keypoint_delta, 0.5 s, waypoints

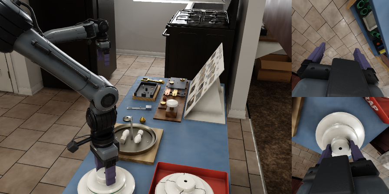R -120 609 664, 0 100 0, 56 0 -83, 60. L -245 555 1554, 0 100 0, 49 0 -87, 94. Base. Camera 684, 0 45 89, 100 -1 0

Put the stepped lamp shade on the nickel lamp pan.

R500478501508500490494500510 L500500500 B500500500
